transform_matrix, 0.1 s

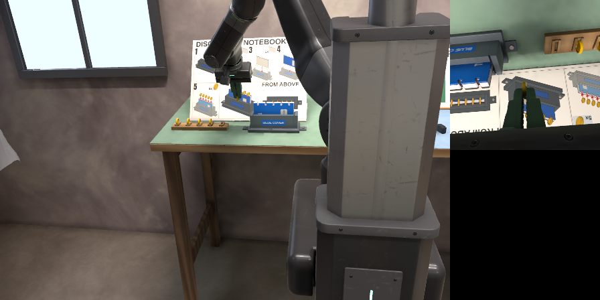R 603 339 126, 47 0 -88, 0 100 0, 4. Base. Camera -708 87 551, 88 21 -42, 20 -98 -7
matrix: -0.882 0.004 0.471 0.603 0.005 1.000 0.000 0.339 -0.471 0.002 -0.882 0.126; gripper: 0.004
base: 0.000 0.000 0.000

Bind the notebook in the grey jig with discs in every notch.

matrix: -0.883 0.007 0.470 0.603 0.006 1.000 -0.004 0.286 -0.470 -0.001 -0.883 0.139; gripper: 0.000
